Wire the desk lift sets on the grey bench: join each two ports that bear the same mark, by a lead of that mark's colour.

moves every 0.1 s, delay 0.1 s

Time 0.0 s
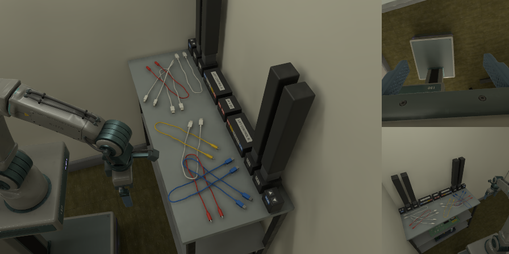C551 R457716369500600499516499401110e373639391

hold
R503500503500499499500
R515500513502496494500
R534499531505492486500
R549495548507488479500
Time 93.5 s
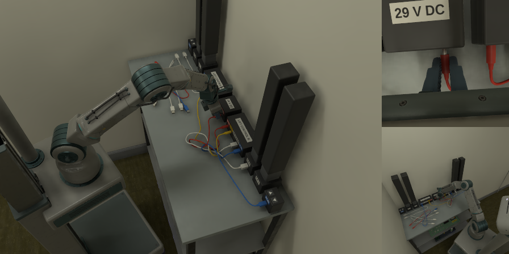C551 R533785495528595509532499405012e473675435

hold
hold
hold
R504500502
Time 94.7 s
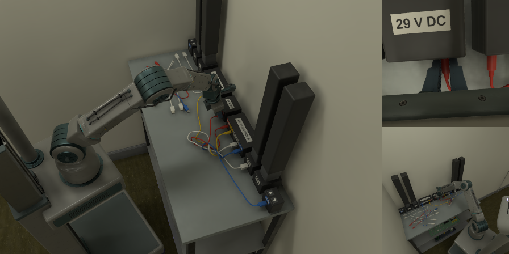C551 R536785496527596509532499405011e475677436

R499499499
R499499499
R498499499
hold
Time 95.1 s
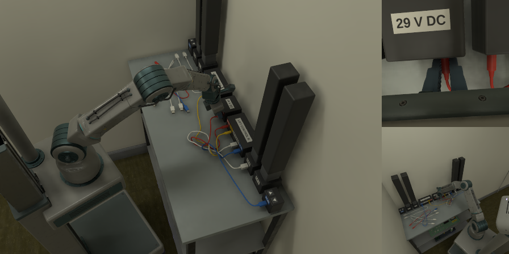C551 R536785496529595509532500405011e474676436

hold
R499499499500500501510
R499499499500500501508
hold
hold
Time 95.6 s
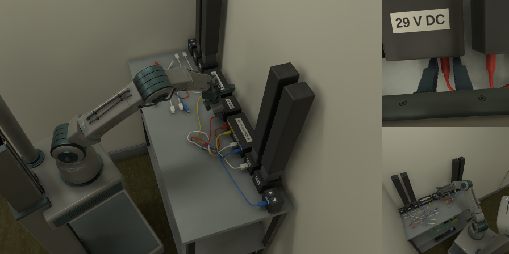C551 R536785495528596510532500405019e474676435

hold
hold
R496489499
R492479501499499499500
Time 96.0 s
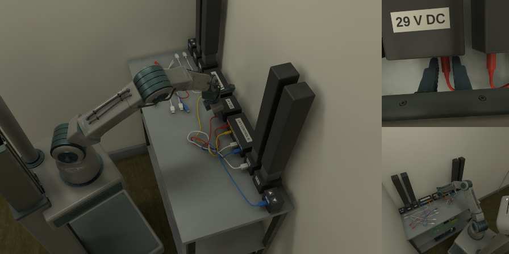C551 R535784495528596509532500405019e474676435

R487477515499492499500
R483483534500485499521
R479489548500480498500e500503512
R474493556500476497500
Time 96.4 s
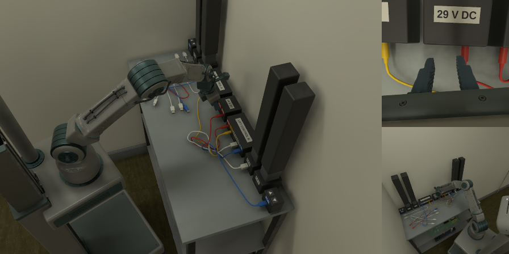C551 R529776505528595513546499411040e470672436

R472497559500475497500
R472499560500476498500
R472500560501476498500e505518525
R473500560502475497500e506521524
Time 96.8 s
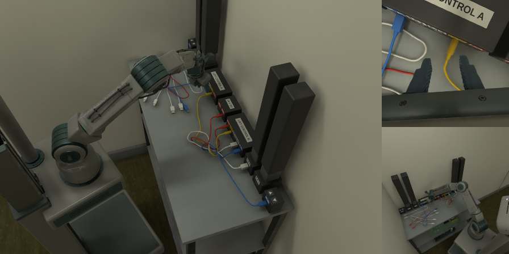C551 R517774531525594523575496434040e471676446

R473501559502475497500e505523527
R473501559501476498500e503526530
R473502560502476498500e502529532
R473503560503475498500e500532534
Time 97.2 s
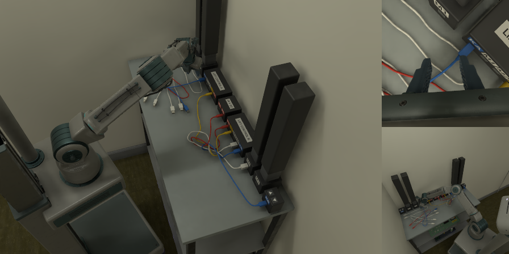C551 R505775558518593532594494467040e473686458

R473504559503475498500e496535537
R473505559503476498500e492540540
R473506560503476498500
R474508557503476498500
